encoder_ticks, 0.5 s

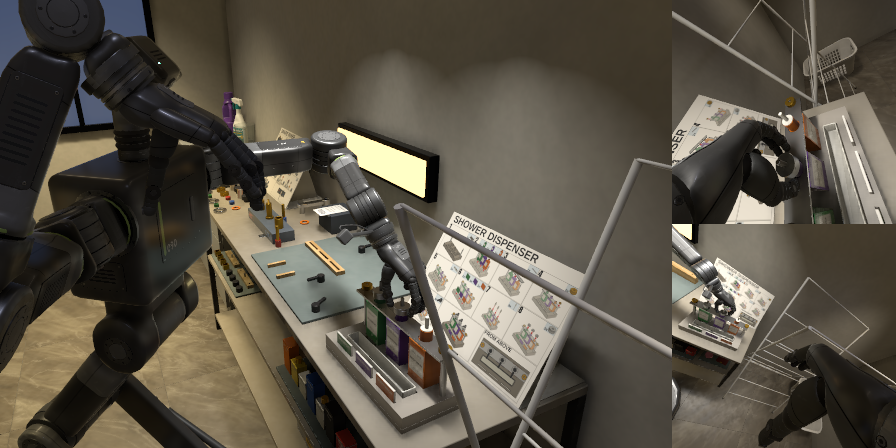R joints 110 67 -41 102 -75 116 -162, 322 -344 548, 0 0 -100, 89 45 0, 96, tips 15 -12 123, 21 106 124, 4 106 125, -13 107 122, -28 104 102. L joints 93 39 -101 104 61 -52 49, 518 94 169, 0 0 -100, -89 46 0, 41, tips 15 -19 124, 24 -75 125, 6 -75 125, -10 -40 66, -22 -39 59. Torso joints 300. Base. Camera 596 -845 736, -21 90 -37, 98 22 -2
3298,2810,1585,3208,1199,3363,206,96,15,-12,123,21,106,124,4,106,125,-13,107,122,-28,104,102,3103,2495,900,3229,2738,1453,2603,41,15,-19,124,24,-75,125,6,-75,125,-10,-40,66,-22,-39,59,300,0,0,2048

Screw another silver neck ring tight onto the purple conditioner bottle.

3294,2812,1585,3211,1199,3360,206,96,15,-12,123,21,106,124,4,106,125,-13,107,122,-28,104,102,3072,2313,936,3170,2637,976,3290,41,15,-19,124,23,-74,125,6,-75,125,-10,-40,66,-21,-39,59,302,0,0,2048
